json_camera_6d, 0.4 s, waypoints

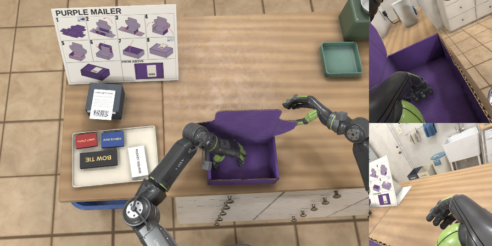R 346 -33 1344, -86 24 45, -5 -92 39, 47, tips 15 16 124, 21 77 125, 4 78 125, -12 78 121, -27 80 109. L 154 144 1415, 7 57 82, -99 15 -2, 63, tips 15 -8 124, 21 -85 126, 4 -85 125, -12 -86 121, -28 -88 109. Base. Camera 2286, 0 -37 -93
{"right": {"position": [0.346, -0.033, 1.344], "rotation": [-0.504, -0.309, -0.807, -0.054, -0.921, 0.386], "gripper": 0.047, "thumb": [0.015, 0.016, 0.124], "index": [0.021, 0.077, 0.125], "middle": [0.004, 0.078, 0.125], "ring": [-0.012, 0.078, 0.121], "little": [-0.027, 0.080, 0.109]}, "left": {"position": [0.154, 0.144, 1.415], "rotation": [0.132, 0.807, -0.576, -0.988, 0.151, -0.016], "gripper": 0.063, "thumb": [0.015, -0.008, 0.124], "index": [0.021, -0.085, 0.126], "middle": [0.004, -0.085, 0.125], "ring": [-0.012, -0.086, 0.121], "little": [-0.028, -0.088, 0.109]}, "base": [0.000, 0.000, 0.000]}

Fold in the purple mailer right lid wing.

{"right": {"position": [0.326, 0.014, 1.327], "rotation": [-0.504, -0.313, -0.805, -0.048, -0.920, 0.388], "gripper": 0.046, "thumb": [0.015, 0.016, 0.124], "index": [0.021, 0.078, 0.125], "middle": [0.004, 0.078, 0.125], "ring": [-0.012, 0.078, 0.121], "little": [-0.027, 0.080, 0.109]}, "left": {"position": [0.154, 0.150, 1.425], "rotation": [0.127, 0.802, -0.583, -0.990, 0.142, -0.020], "gripper": 0.061, "thumb": [0.009, -0.010, 0.124], "index": [0.021, -0.086, 0.126], "middle": [0.004, -0.088, 0.126], "ring": [-0.013, -0.085, 0.122], "little": [-0.028, -0.088, 0.109]}, "base": [0.000, 0.000, 0.000]}
